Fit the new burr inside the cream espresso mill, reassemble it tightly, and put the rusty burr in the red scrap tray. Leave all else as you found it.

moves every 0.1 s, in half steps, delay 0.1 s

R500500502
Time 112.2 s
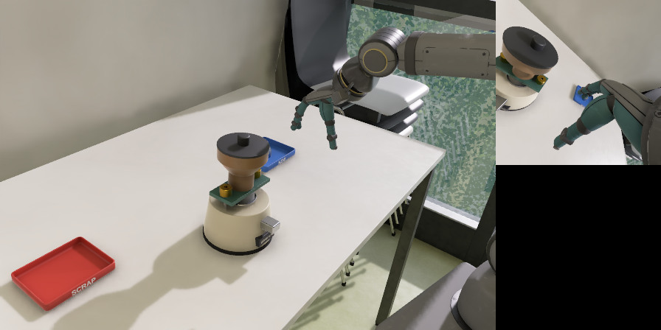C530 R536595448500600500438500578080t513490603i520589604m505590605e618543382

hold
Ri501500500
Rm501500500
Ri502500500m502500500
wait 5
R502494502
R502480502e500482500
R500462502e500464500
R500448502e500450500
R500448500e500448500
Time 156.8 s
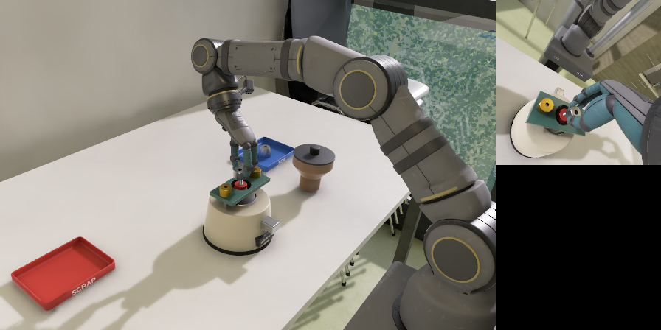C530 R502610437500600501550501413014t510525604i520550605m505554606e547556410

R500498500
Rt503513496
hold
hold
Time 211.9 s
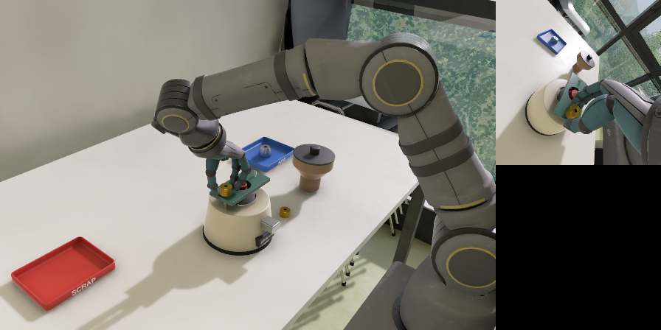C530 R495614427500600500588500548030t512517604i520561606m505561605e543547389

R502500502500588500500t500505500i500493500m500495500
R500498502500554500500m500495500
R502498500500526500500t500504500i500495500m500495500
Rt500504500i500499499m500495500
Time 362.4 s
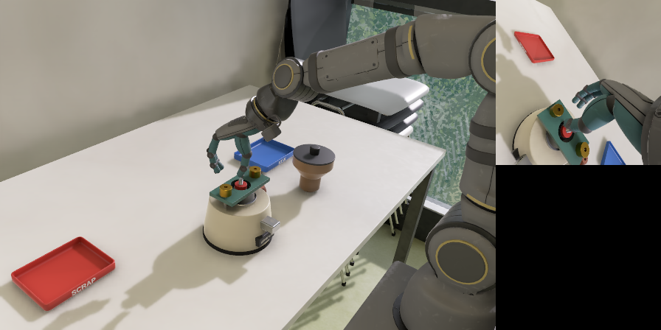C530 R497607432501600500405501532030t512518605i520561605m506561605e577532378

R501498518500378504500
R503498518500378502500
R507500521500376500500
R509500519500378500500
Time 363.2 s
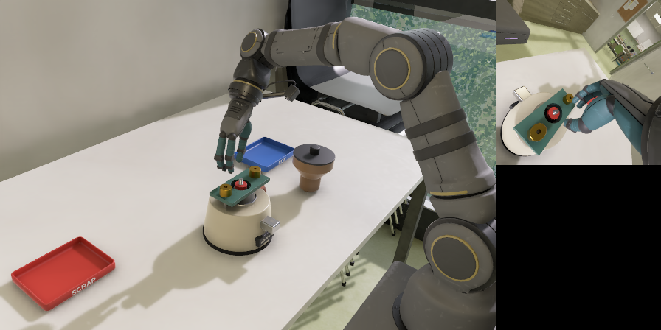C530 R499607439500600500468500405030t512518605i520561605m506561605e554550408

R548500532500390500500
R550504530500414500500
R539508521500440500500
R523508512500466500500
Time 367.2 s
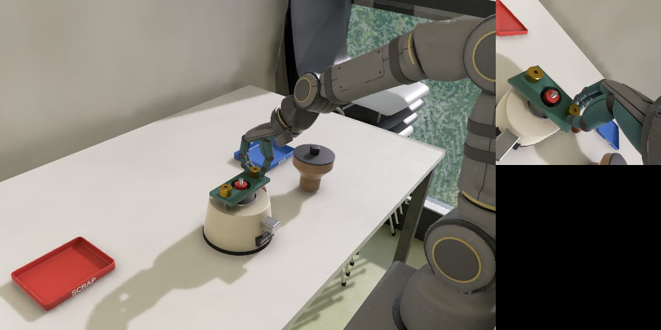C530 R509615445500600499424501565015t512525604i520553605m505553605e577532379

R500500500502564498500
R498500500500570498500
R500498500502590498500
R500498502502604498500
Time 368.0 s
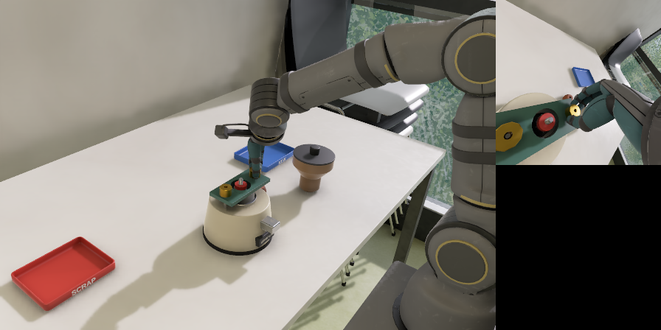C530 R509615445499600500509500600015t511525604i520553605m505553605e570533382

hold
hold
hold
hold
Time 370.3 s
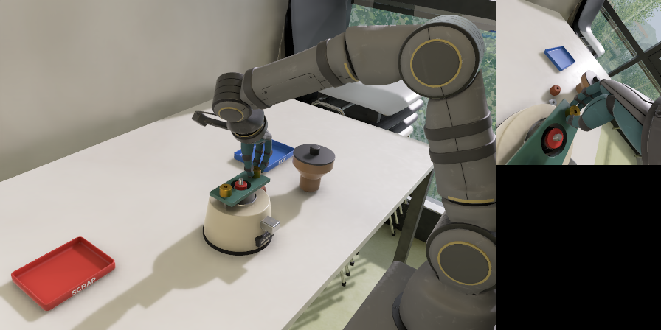C530 R509615446500600500555500583015t512524604i520551605m506553605e560537387

R502498500500562500500
R502498500500554500500
R502498500498538500500
R502498500498524500500
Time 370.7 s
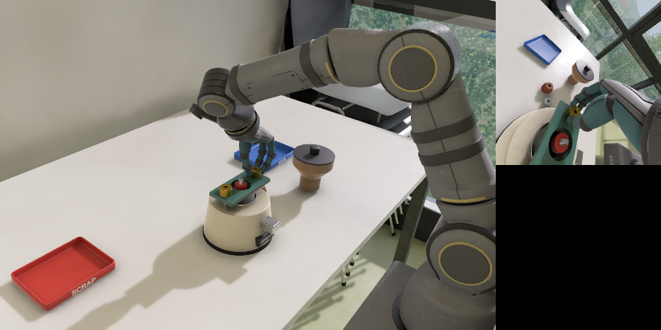C530 R509615446500600501580500560014t509525604i520551605m505553605e554541391

hold
R502498500t510518494
hold
hold
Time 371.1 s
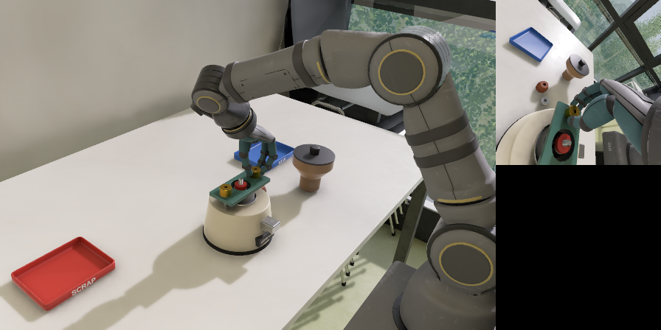C530 R509615445500600500584500554015t510524604i520552605m505552605e553542392

Rt505509498i499496499m500496498
Rt499500500i500499500m500501500
Rt499499500i500501500
Rt500499500i500502500m500502500
Rt501499500i500502500m500502500
Rt501498500i500503500m500503500
Rt502494500i500505500m500506500
Rt503495500i500505500m500506500
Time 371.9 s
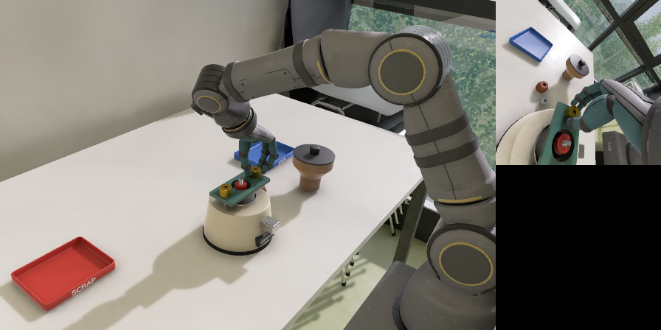C530 R509614446500600500584500554020t509521604i520555605m505555605e553542392

Rt502497500i500504500
Rt502500500
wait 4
R500500500
hold
hold
R500482500
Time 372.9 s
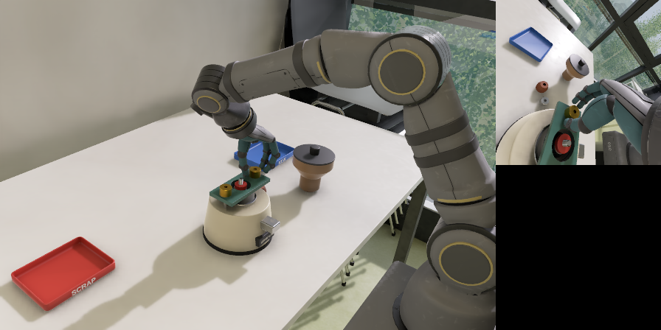C530 R509615446500600500584500554030t513518604i520560605m505561605e553542392

R504466498500496500500
R518458495500474500500
R535464490500446500500i500501500
R551476490500414500500
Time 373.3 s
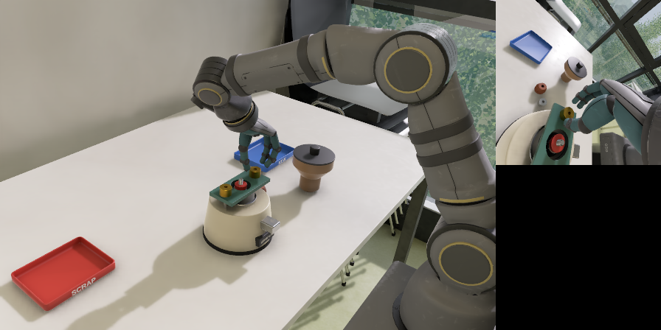C530 R510610445500600500582500558030t513518604i520560605m505561605e555540390

R557488492500394500500
R542498507500382500500
R520500526500380500500
R497500540500384500500
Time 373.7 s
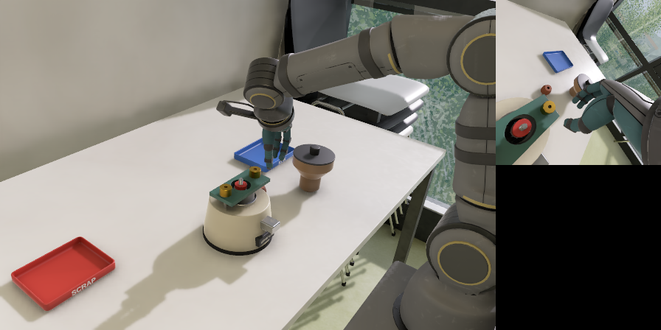C530 R519607444499600500535500594030t513518604i520561605m505561605e574532379

R484500549500390500500
R478506551500402500500
R479512547502416502500
R479518543502426502500
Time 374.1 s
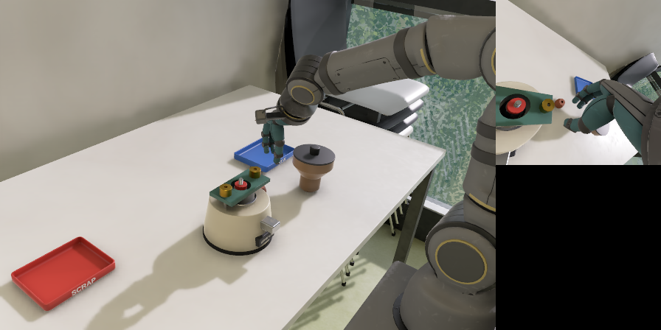C530 R517608452500600499462501592030t513518604i520561605m505561605e579532377

R483528537502428500500
R486550533502428500500
R486572527502428500500
R489590519500432502500e478526583
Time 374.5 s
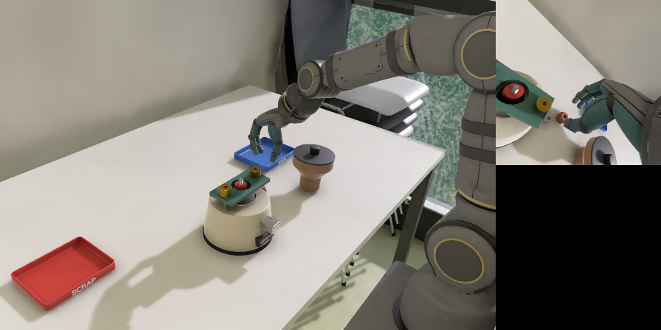C530 R514615458501600499426501567030t513518604i520561605m505561605e573533386

R491604511500438502500
R498602504500450504500
R498580500502462502500
R500552500502476502500
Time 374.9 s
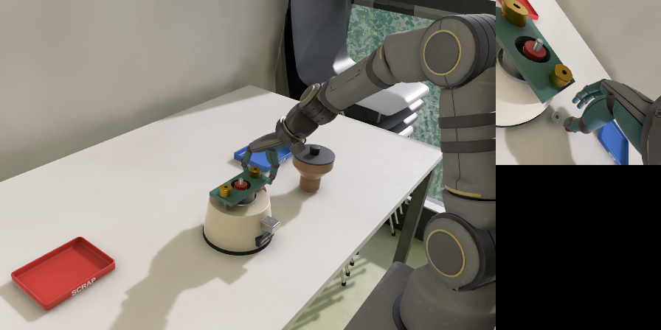C530 R513630460500600499409501540030t513518604i520561605m505561605e571538398

R500530500500486500500
R500516500500492500500
hold
hold
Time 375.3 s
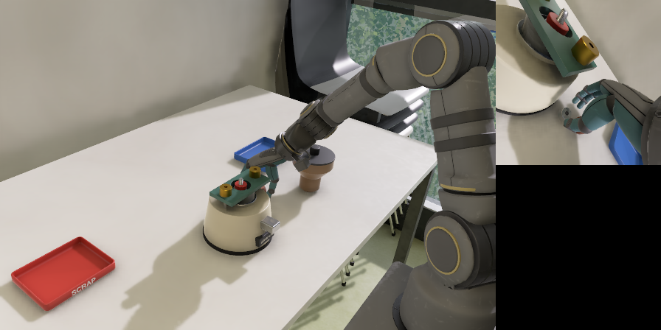C530 R513638460500600500404500529030t513518604i520561605m505561605e571541405

hold
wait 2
R498512500
R498522500t500503500i500498500m500497500
R498532500t500504500i500499500m500499500
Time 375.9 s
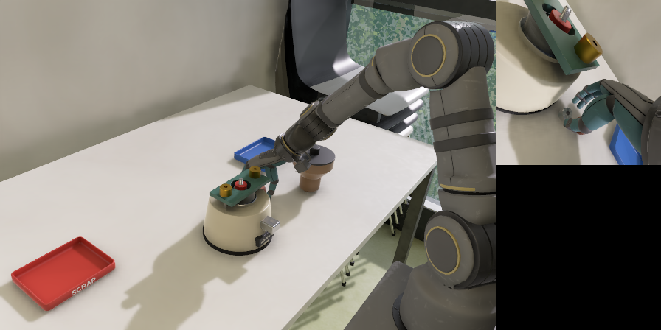C530 R513640460500600500404500529029t513518604i520561605m505560605e570542406

R500530500t501510498i499496499m500496499
R500522500t500502500i500499500m500499500
Rt500507498i500496499m500496499
Rt499496501i500500501m500500501
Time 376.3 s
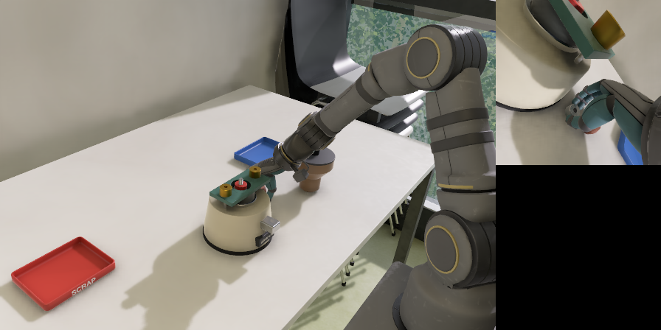C530 R513644460500600500404500529021t513524604i520558605m505558605e570543408

Rt500500501i500499501m500498501
Rt500497501i500497501m500501501
Rt500498500i500495500m500501500
Ri500494500
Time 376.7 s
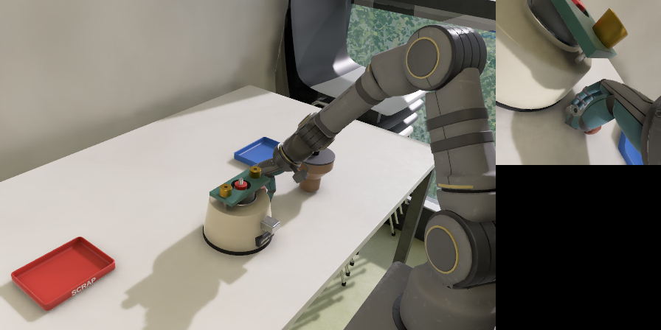C530 R513644460500600500404500529021t513523605i520556606m505557606e570543408

Ri500494500
Ri500494500
Rt500501500i500498499m500499500
Rt501507499i499497499m500496499
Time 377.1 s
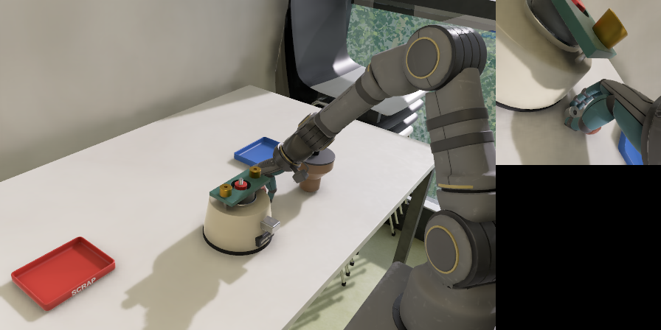C530 R513644460500600500404500529021t512520604i520551606m505558605e570543408

Rt501511498i499497498m500495498
Rt501510498
R500498502i499494498m500497499
R500492502t501508498i499493498
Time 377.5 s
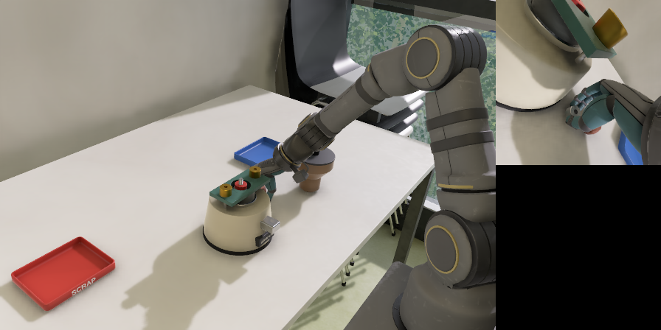C530 R513644460500600500404500529016t512524604i520552605m505555604e570543408

R500484502t501510498i499492498m500496500
R500478500t502512497i499491498m500496499
R500478500
R500484500t502513496i498491497m500495498
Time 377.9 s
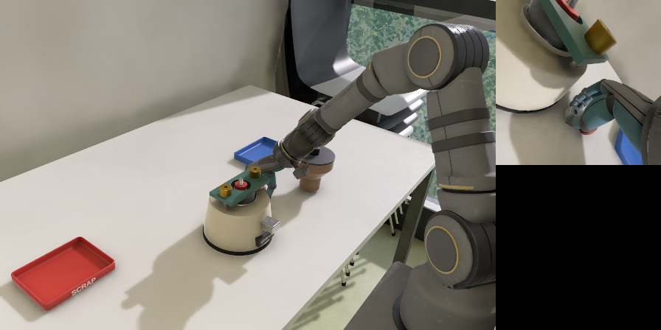C530 R513641460500600500404500529015t512524604i521550606m505554605e570543407

hold
hold
hold
R500482502500488500500
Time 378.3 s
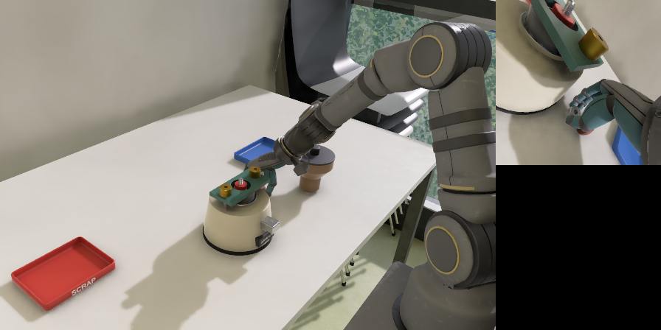C530 R513640460500600500404500529015t512524604i520550606m506554605e570542406

R500462502500472500500
R498430500500448500500
R498404500500430500500
R498384498500412500500t502514496m499494498
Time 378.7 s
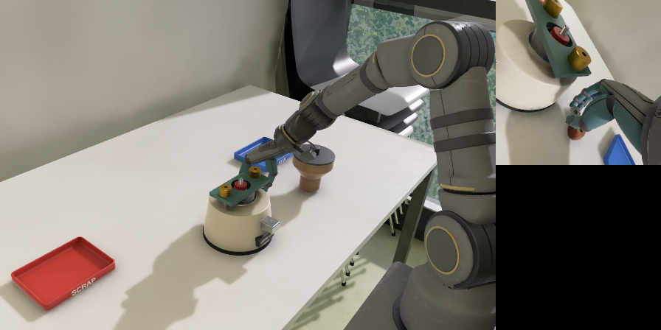C530 R512632460500600500400500509015t512524604i520550606m506554605e571541405

R494378494498400500500t502516495i498490496
R481394481498388500500t503518494i498489496m499493497
R468418466498382500500t503519494m500493497
R458452449500378500500
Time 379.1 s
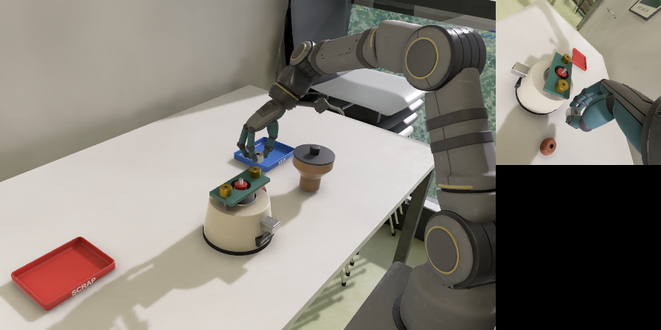C530 R509610457500600500419500441014t512524604i520550606m505553604e568545410

R456478437500376500500
R467494433500376500500
R479500434498378498500
R491502437498380498500
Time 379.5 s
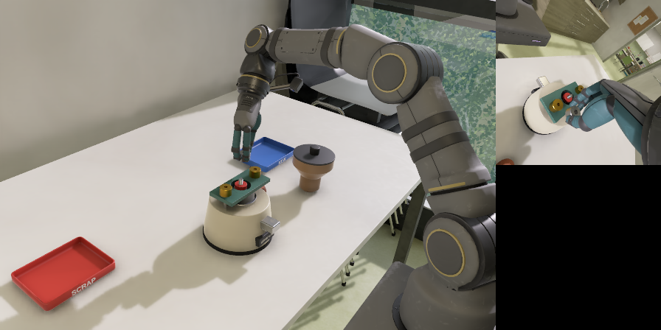C530 R503608446500600501482501402014t512524604i520550606m505553604e558554415

R496504442498384498500
R501506458498408500500
R500508474500436500500
R501508488500464500500
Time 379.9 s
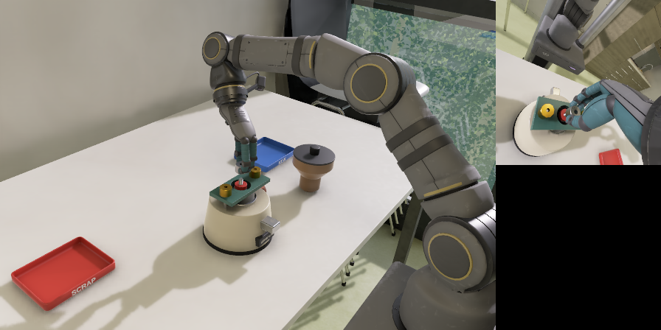C530 R503609438500600500541500409014t512524604i520550606m505553604e551557413

R500506494500478500500t502513496i498492497m500495498
hold
R500502498500494500500
hold
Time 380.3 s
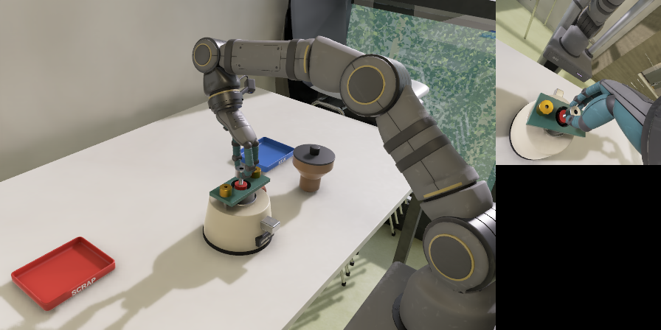C530 R503610437500600500550500413015t513524604i520550606m505553604e550557413

hold
R502498500
hold
hold
hold
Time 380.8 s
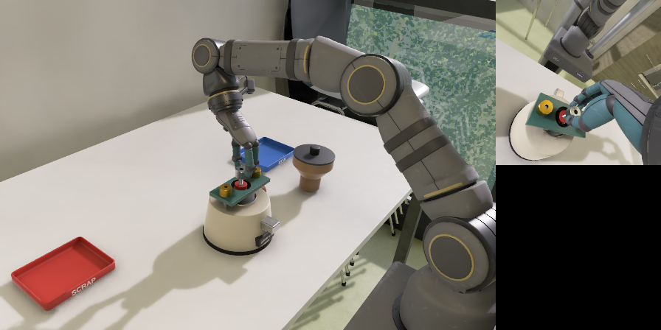C530 R503610436500600500550500414015t513524604i520550606m505553604e550557413

R500504502498500500500
R500508502496500498500
R500512502
R500512500
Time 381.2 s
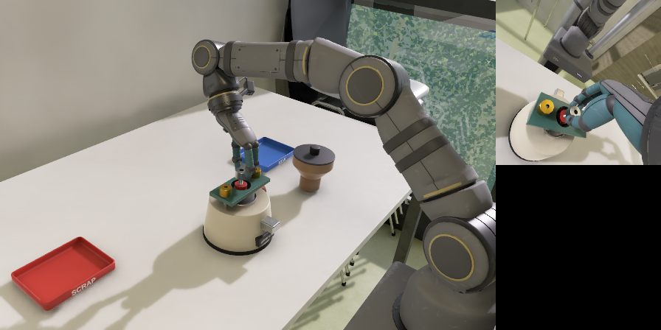C530 R503611437501600499550499414015t513524604i520550606m505553604e550557413

R502514500
R502512500
R500508500
R500504500
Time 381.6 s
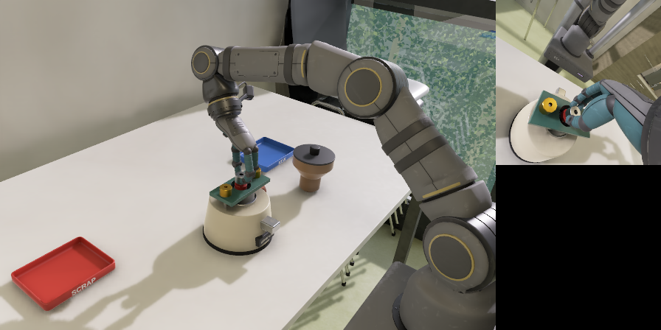C530 R503613437501600499550498414015t513524604i520550606m505553604e550558414

Rt502515496
Rt501514496
Rt502516495i499491497
Rt502518495i499490497m499494498
Rt502519493m499493497
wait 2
R500502498500544500500t502519494
R500500498500588500500
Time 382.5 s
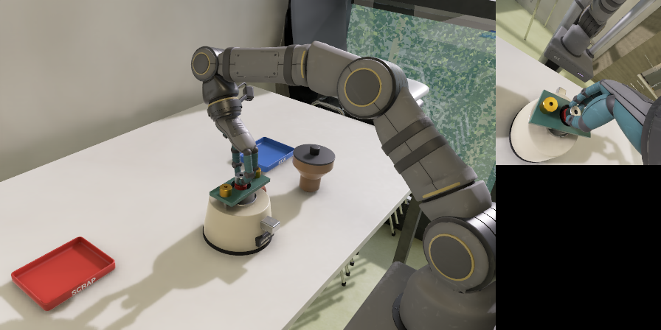C530 R503613437501600499550498413014t513524604i521549606m505553604e550558414

R500500498500622500500
R500500498500630500500
R498500498500632500500
R498500498500632502500
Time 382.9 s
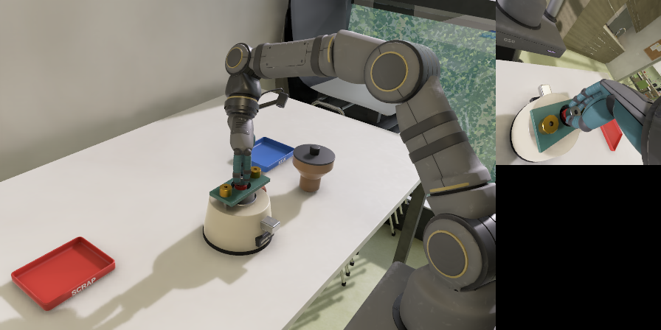C530 R503614436500600499481499402014t512524604i521549606m505553604e559551412

R498500498500632502500t503517495i498492497m500495498
R498500498500630502500t503519494i498491496m500494497
R498502500498630500500
R498502500500630500500t503520494
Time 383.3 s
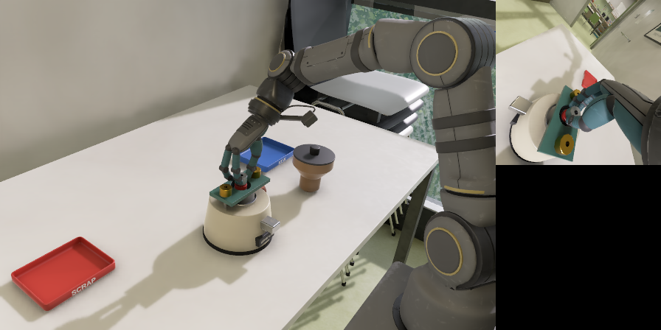C530 R502614436498600499411498455014t512524604i521549605m505553604e571537396

R498502502500630500500m500493498
R498502502500626500500
R498502502500606500500
R498502502500586500500
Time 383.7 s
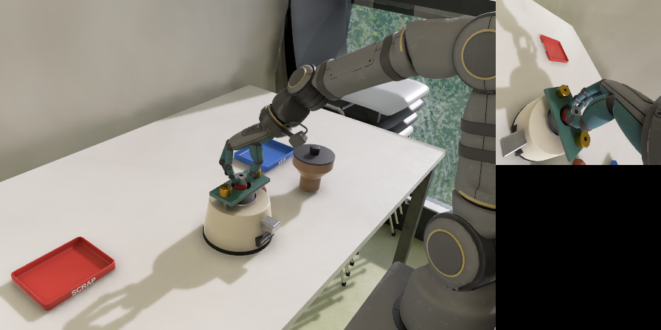C530 R502614436498600500405499530014t511525604i521550605m505554605e576532380

R498502502500570500500t505518494i497489496m500491496
R498502502500564500500
R498502502500562498500
R498502500500562498500
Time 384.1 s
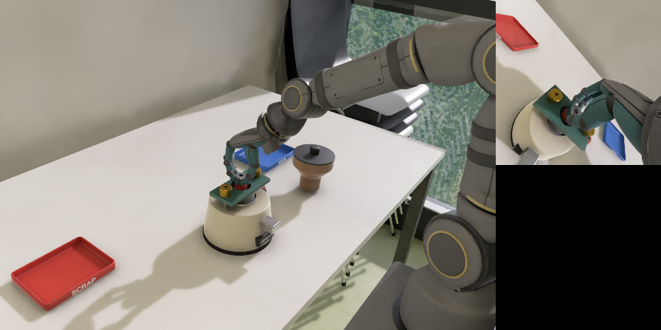C530 R502614436498600500425499566014t512525604i521550605m506554604e577532375

R498502502502562498500
R498502502502564498500
R500502504502582498500
R500502504502606498500
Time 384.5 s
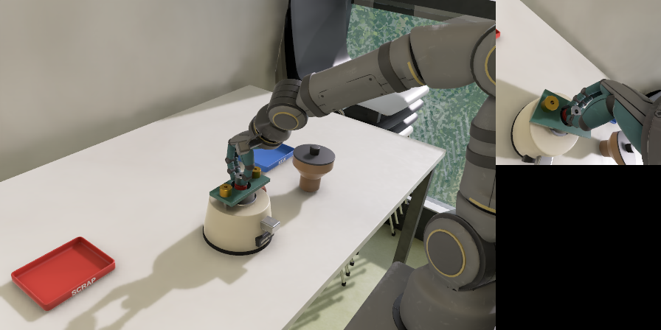C530 R502614436499600500452499588014t512525604i521550605m506554604e576532375

R500500506502622498500
R500500506502630498500
R502500504502632498500
R502502504502632498500
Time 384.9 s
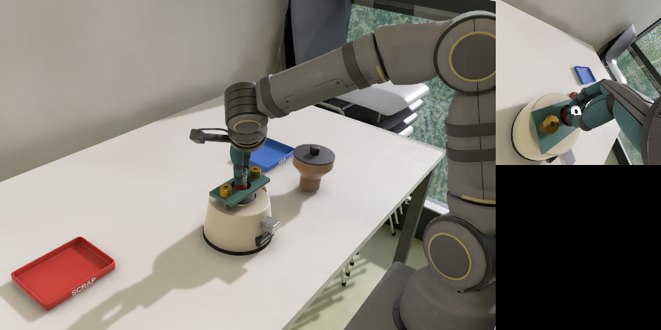C530 R502614437499600501523499597014t513525604i521550605m506554604e569534386

R502502504502632496500
R502502502500632496500
R504502502500632496500
R504502502498630498500
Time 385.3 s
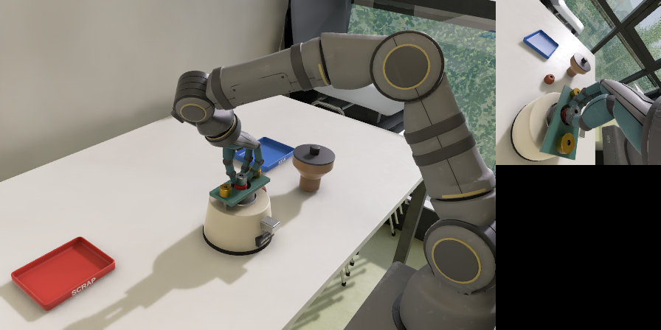C530 R502614437500600501591499541014t513525604i521550605m506554604e551546400

R504502500498608498500e452552529
R502500500498578498500t503516495i497490497m499493498
Rt501507498i499496499m500497499e478516498
R502498500500508498500t499500500i500501500m500501500
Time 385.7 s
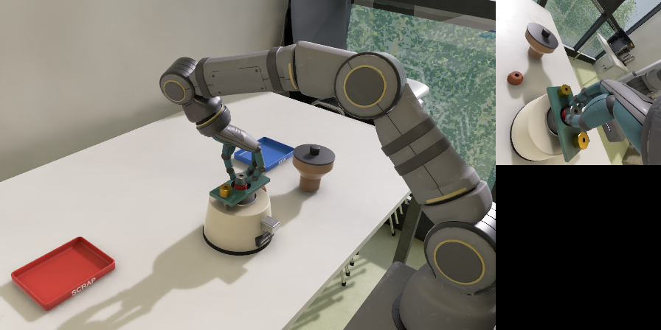C530 R502614437501600500600499491014t514525604i521550606m505554604e545553403

R500498498500494500500t500499500m500501500
R500498498500490502500t500499500i500502500m500502500e499490486
R500498498500460504500t500498500i500502500m500503500
R500496498500420502500t500496500i500505500m500505500
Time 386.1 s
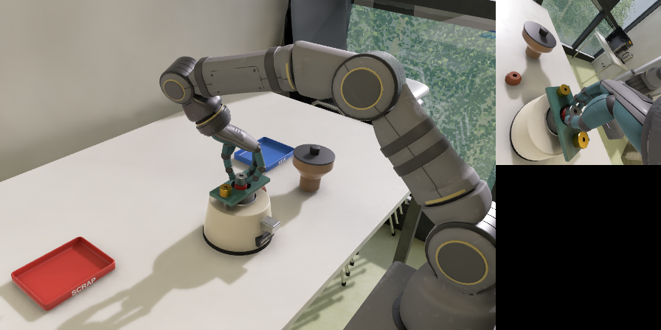C530 R502614437500600500600500498019t514522605i522553606m506556604e545551400

R500494500500386500500t499494500i500510499m500506500
R500494500500372500500i499508499m500504501
R500494500500370500500t499498500i499505500m500501501
R502496500500370500500i499501500
